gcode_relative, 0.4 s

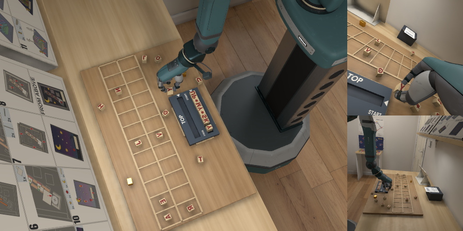R 523 -7 75, 3 12 -99, 98 -22 1, 8, tips 15 29 125, 15 61 125, 7 44 71. Base. Camera 753 526 1206, -17 -35 -92, -92 38 2

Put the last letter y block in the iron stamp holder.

G91 G1 X-24.5 Y30.3 Z-2.6 A-4.8 B1.2 C10.5 S0.0
